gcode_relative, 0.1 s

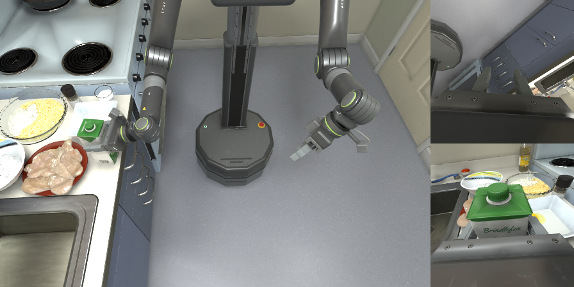R 490 -546 122, -11 -94 -31, -99 11 0, 79. L 611 97 191, 6 -48 -87, 74 -57 36, 45. Camera 1013 -157 869, -54 2 -84, 3 100 0

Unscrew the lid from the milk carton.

T1 G91 G1 X0.4 Y-0.3 Z-9.3
